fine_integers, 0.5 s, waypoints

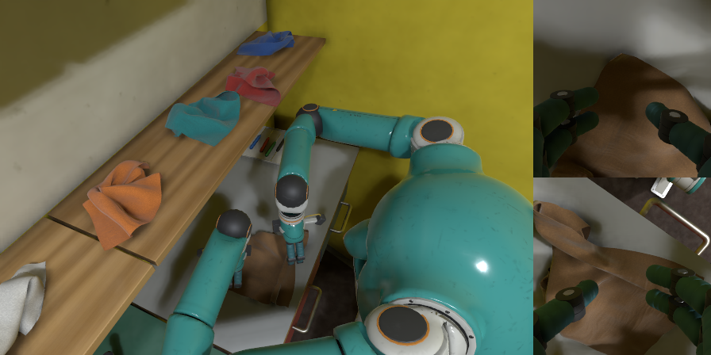R 323 5 912, 2 0 -100, -58 82 -2, 40, tips 0 -29 145, 12 28 146, -12 28 146. L 448 112 893, 20 -3 -98, 48 -87 12, 39, tips 0 29 146, 12 -28 147, -12 -28 147. Base. Camera 141 428 1659, 34 -61 -71, -91 -42 -7
32302,500,91247,-9440,29720,-135,3957,0,-2885,14526,1151,2794,14629,-1151,2768,14606,44760,11247,89276,29531,7682,2850,3925,0,2877,14570,1152,-2761,14675,-1151,-2755,14683,0,0,0

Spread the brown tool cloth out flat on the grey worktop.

30802,5001,89184,-5410,30898,12,4016,0,-2876,14527,1151,2834,14636,-1152,2809,14614,46591,10185,87983,30884,3394,1301,3929,0,2872,14576,1152,-2782,14726,-1152,-2683,14640,6,7,0
